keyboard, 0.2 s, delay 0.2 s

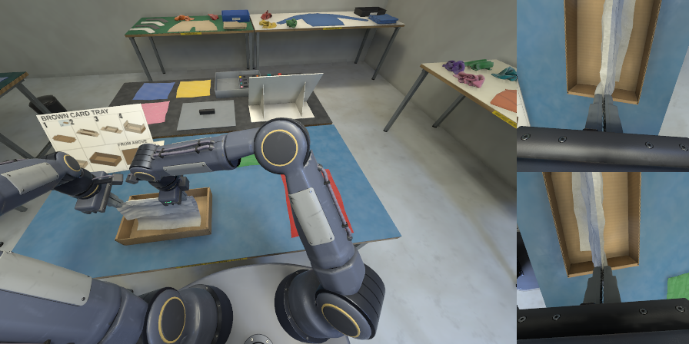R -255 544 324, -2 98 18, -12 -18 98, 2. L -463 542 296, -2 99 17, 13 17 -98, 2. Base. Camera 735, 0 78 62, 100 0 0

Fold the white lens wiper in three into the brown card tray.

R> x2 L> x2
